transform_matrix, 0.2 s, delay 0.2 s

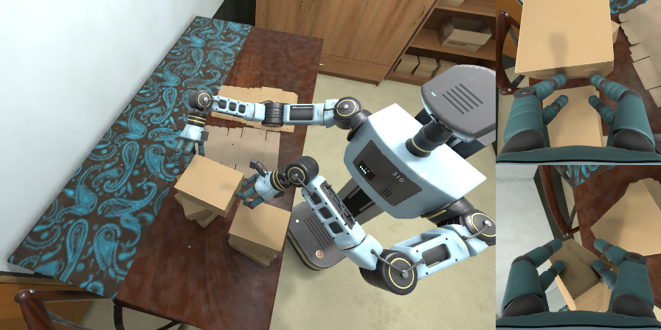R 650 -361 299, 57 60 -56, -51 -28 -81, 44, tips 19 -30 131, 19 30 131, -19 30 132, -19 -30 132. L 527 -167 303, 53 -35 -77, -79 -55 -29, 32, tips 19 24 131, 19 -24 131, -19 -24 131, -19 24 131. Camera 669 71 961, -26 -43 -86, -87 49 2
right matrix: 0.639 -0.514 0.572 0.650 -0.755 -0.276 0.596 -0.361 -0.149 -0.812 -0.564 0.299; gripper: 0.044; thumb: 0.019 -0.030 0.131; index: 0.019 0.030 0.131; middle: -0.019 0.030 0.132; ring: -0.019 -0.030 0.132
left matrix: 0.320 -0.785 0.531 0.527 -0.761 -0.546 -0.350 -0.167 0.565 -0.292 -0.772 0.303; gripper: 0.032; thumb: 0.019 0.024 0.131; index: 0.019 -0.024 0.131; middle: -0.019 -0.024 0.131; ring: -0.019 0.024 0.131

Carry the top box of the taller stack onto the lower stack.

right matrix: 0.530 -0.545 0.649 0.661 -0.835 -0.202 0.511 -0.429 -0.148 -0.813 -0.563 0.270; middle: -0.019 0.029 0.131; ring: -0.019 -0.030 0.131
left matrix: 0.218 -0.847 0.485 0.567 -0.788 -0.446 -0.425 -0.225 0.577 -0.289 -0.764 0.273; gripper: 0.036; thumb: 0.020 0.027 0.132; index: 0.019 -0.026 0.131
